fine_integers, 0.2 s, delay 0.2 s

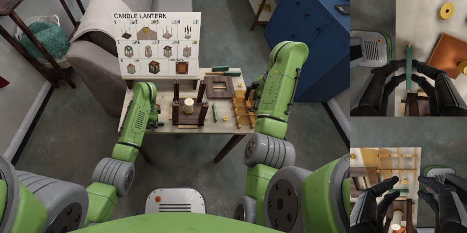R 495 -347 985, 0 0 -100, -100 -1 0, 40, tips 19 -28 147, 18 28 147, -18 28 147, -18 -28 147. L 476 113 834, 0 0 -100, 100 5 0, 7, tips 18 12 146, 18 -11 146, -18 -11 146, -18 12 146. Base. Camera 100 -1 1552, 50 0 -87, 0 -100 0
49475,-34685,98492,22323,-22067,-30,4007,1861,-2827,14678,1842,2780,14661,-1842,2785,14653,-1842,-2778,14652,47558,11334,83388,-21645,-22762,-21,690,1827,1177,14612,1842,-1113,14606,-1842,-1090,14599,-1842,1205,14579,0,0,0

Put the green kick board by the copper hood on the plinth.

49470,-34675,98498,22326,-22071,-28,3998,1861,-2824,14682,1842,2756,14668,-1842,2763,14691,-1842,-2757,14689,47548,11382,84093,-21646,-22762,-25,0,1827,129,14162,1842,522,13855,-1842,330,13868,-1842,-190,13969,13,-7,0
